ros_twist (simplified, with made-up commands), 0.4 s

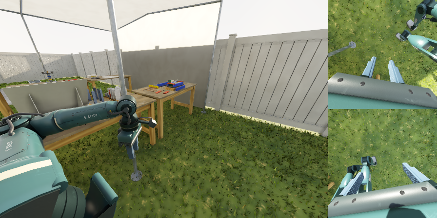R 299 -366 217, 0 0 -100, -2 -100 0, 110. L 297 369 207, -1 0 -100, -87 -50 1, 36. Base. Head 38 24. Camera 102 57 556, 72 56 -41, 61 -79 0

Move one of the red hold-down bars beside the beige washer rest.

right_twist: {linear: {x: 0.000, y: 0.000, z: 0.000}, angular: {x: 0.00, y: 0.00, z: 0.00}}
right_gripper: {position: 0.110}
left_twist: {linear: {x: 0.000, y: 0.000, z: 0.000}, angular: {x: 0.00, y: 0.00, z: 0.00}}
left_gripper: {position: 0.036}
cmd_vel: {linear: {x: 0.326, y: 0.023}, angular: {z: 0.036}}
head: {pan: 0.00, tilt: 0.00}
